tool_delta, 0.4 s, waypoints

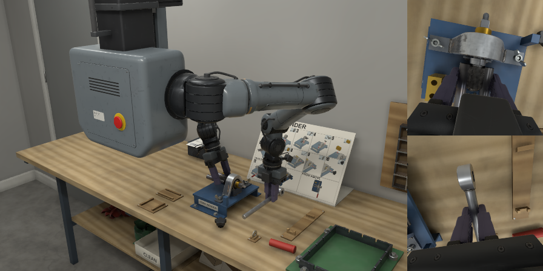R 228 733 1354, 0 100 0, 75 0 -66, 15. L 55 728 1511, 28 93 -24, -66 0 -75, 59. Base. Camera 818, -1 34 94, 100 3 0

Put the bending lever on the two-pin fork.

R448417477500499500491 L501500497500501500488 B500500500
